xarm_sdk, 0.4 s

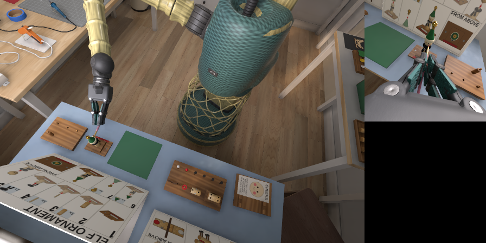R 774 -176 71, 68 51 -53, 60 -80 0, 5. Base. Camera 825 258 734, -39 -24 -89, -66 75 8
arm.set_servo_cartesian([773.5, -176.3, 71.2, 179.6, -57.7, 37.3])
arm.set_gripper_position(37)
base.move(0.0, 0.0, 0.0)

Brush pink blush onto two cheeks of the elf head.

arm.set_servo_cartesian([771.2, -174.5, 69.5, 179.6, -57.8, 37.3])
arm.set_gripper_position(0)
